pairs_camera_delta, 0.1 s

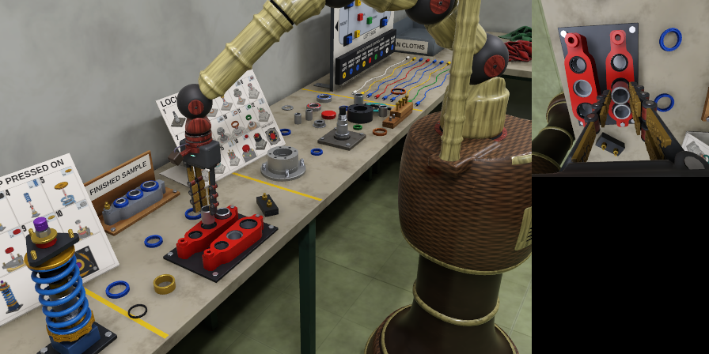R -152 71 1331, 4 88 47, -81 -24 54, 32. Base. Camera 799, -5 -88 -48

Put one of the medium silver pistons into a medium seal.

position x=+0 y=+9 z=+5 rotation rx=+0.0 ry=-0.4 rz=-0.3 grip=-8 | base forward=+0 left=+0 turn_left=+0.0
